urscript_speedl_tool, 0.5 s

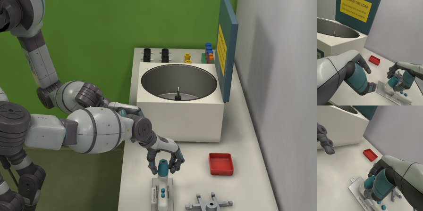R 47 1119 1366, -1 100 0, 93 1 36, 43, tips 21 26 153, 30 90 155, 6 90 154. L -46 1069 1500, 44 61 -66, -83 0 -56, 21, tips 22 -29 153, 23 -87 155, 9 -54 93. Base. Camera 1215, 1 53 85, 100 -3 0

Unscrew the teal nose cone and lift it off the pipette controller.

speedl(in_tool([-0.003, 0.004, 0.000, -0.01, 0.00, 1.41]), a=5) # right
rq_move(162) # right
set_thumb([0.000, 0.000, 0.000]) # right
set_index([0.000, 0.000, 0.000]) # right
set_middle([0.000, 0.000, 0.000]) # right
speedl(in_tool([0.000, 0.000, 0.000, 0.00, 0.00, 0.00]), a=5) # left
rq_move(209) # left
set_thumb([0.000, 0.000, 0.000]) # left
set_index([0.000, 0.000, 0.000]) # left
set_middle([0.000, 0.000, 0.000]) # left
set_base([0.000, 0.000, 0.000])
